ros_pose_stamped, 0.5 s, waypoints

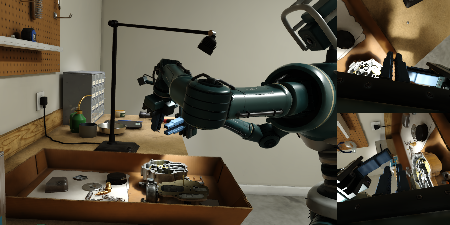R 414 301 162, 6 98 -21, 11 -22 -97, 12. L 440 333 170, 41 -21 -89, -6 -98 20, 6. Camera -231 1007 368, 67 -73 -16, -73 -68 6
right_pose: {position: {x: 0.4141, y: 0.3007, z: 0.1618}, orientation: {x: -0.777, y: -0.025, z: -0.058, w: 0.626}}
right_gripper: {position: 0.0123}
left_pose: {position: {x: 0.4398, y: 0.3334, z: 0.1703}, orientation: {x: 0.971, y: -0.009, z: 0.213, w: 0.107}}
left_gripper: {position: 0.0062}

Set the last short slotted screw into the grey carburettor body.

right_pose: {position: {x: 0.4162, y: 0.3245, z: 0.1569}, orientation: {x: -0.777, y: -0.024, z: -0.060, w: 0.627}}
left_pose: {position: {x: 0.4397, y: 0.3340, z: 0.1709}, orientation: {x: 0.971, y: -0.009, z: 0.213, w: 0.107}}
left_gripper: {position: 0.0037}
